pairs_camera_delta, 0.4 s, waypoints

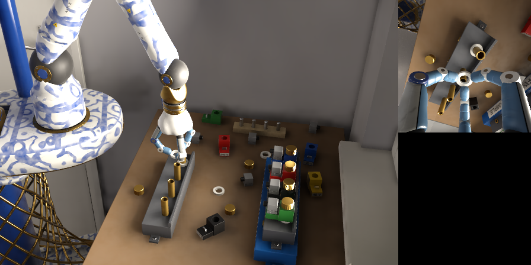R -62 60 1348, 0 81 59, 98 11 -16, 25, tips 0 -21 132, 18 10 133, -17 10 132. Base. Camera 1758, 0 -82 -58

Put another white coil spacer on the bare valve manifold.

position x=+2 y=+18 z=-14 rotation rx=-0.6 ry=+0.1 rz=+0.0 grip=-15 thumb thumb_x=+0 thumb_y=+2 thumb_z=-1 index index_x=-5 index_y=-2 index_z=-3 middle middle_x=+5 middle_y=-3 middle_z=-3 | base forward=+0 left=+0 turn_left=+0.0
